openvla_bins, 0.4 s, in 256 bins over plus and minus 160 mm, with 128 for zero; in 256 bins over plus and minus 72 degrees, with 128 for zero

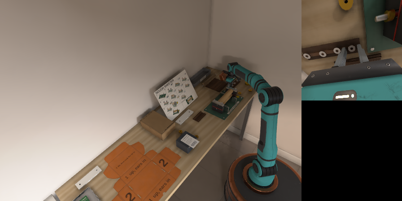R 769 -132 1924, 13 75 65, -69 53 -49, 33. Base. Camera 1269, -13 -75 -64

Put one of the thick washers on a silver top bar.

128 128 128 128 128 128 40 128 128 128
